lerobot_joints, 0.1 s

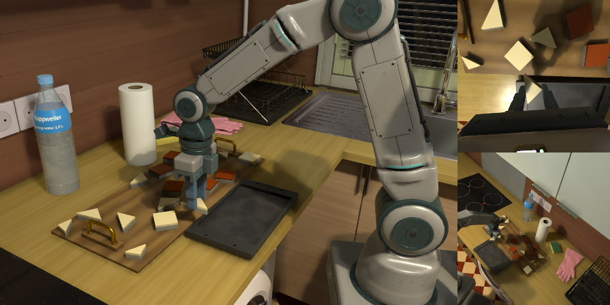R joints 9 15 -5 115 2 50 1, 476 -96 75, 0 0 -100, -27 -96 0, 33. Torso joints 488. Base. Camera 320 667 559, 10 -90 -43, -99 -12 2
{"j1.pos": 8.7, "j2.pos": 15.0, "j3.pos": -5.1, "j4.pos": 115.2, "j5.pos": 1.9, "j6.pos": 49.8, "j7.pos": 1.0, "grip.pos": 30, "t1.pos": 487.8, "forward.pos": 0.0, "left.pos": 0.0, "turn_left.pos": 0.0}

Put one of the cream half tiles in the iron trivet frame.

{"j1.pos": 6.7, "j2.pos": 9.1, "j3.pos": -5.3, "j4.pos": 124.5, "j5.pos": 1.0, "j6.pos": 46.6, "j7.pos": 6.1, "grip.pos": 0, "t1.pos": 487.8, "forward.pos": 0.2, "left.pos": 0.0, "turn_left.pos": 0.0}
